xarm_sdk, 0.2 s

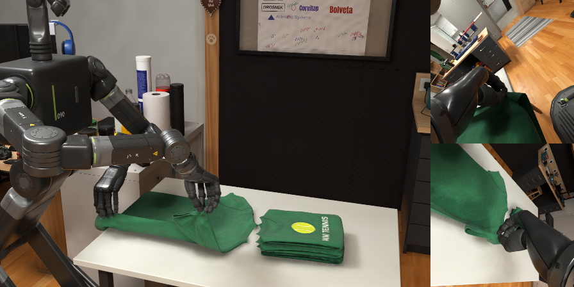R 568 -135 936, 17 -15 -97, 23 97 -11, 0, tips 16 47 121, 22 57 125, 4 55 124, -12 51 122, -28 53 109. L 243 -106 861, 1 -16 -99, 0 99 -16, 0, tips 13 -50 121, 20 -56 126, 3 -56 126, -13 -49 121, -28 -51 109. Base. Camera 985 -1254 1531, -30 90 -32, 95 32 0
right.set_servo_cartesian([568.4, -134.9, 935.7, -173.7, 11.7, 168.1])
right.set_gripper_position(0)
right.move_thumb(15.6, 47.0, 120.6)
right.move_index(21.9, 57.1, 125.4)
right.move_middle(3.6, 55.4, 124.2)
right.move_ring(-12.2, 50.8, 121.6)
right.move_little(-27.7, 53.1, 109.4)
left.set_servo_cartesian([243.4, -106.0, 861.0, -171.0, 0.3, 179.8])
left.set_gripper_position(0)
left.move_thumb(13.3, -49.8, 120.7)
left.move_index(20.4, -56.3, 125.7)
left.move_middle(3.0, -56.2, 125.7)
left.move_ring(-12.7, -49.4, 121.3)
left.move_little(-27.9, -51.1, 109.3)
base.move(0.0, 0.0, 0.0)

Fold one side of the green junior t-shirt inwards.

right.set_servo_cartesian([568.7, -103.9, 941.6, -170.8, 12.8, 171.8])
right.set_gripper_position(1)
right.move_thumb(18.4, 66.2, 110.5)
right.move_index(20.0, 40.4, 118.3)
right.move_middle(4.5, 49.3, 121.4)
right.move_little(-27.6, 53.8, 109.4)
left.set_servo_cartesian([243.4, -95.3, 863.3, -168.1, 0.0, 179.8])
left.move_thumb(18.8, -67.9, 110.2)
left.move_index(19.6, -38.8, 117.9)
left.move_middle(4.3, -46.5, 120.9)
left.move_ring(-12.7, -49.1, 121.2)
left.move_little(-27.8, -51.0, 109.4)
base.move(0.0, -0.1, 0.0)
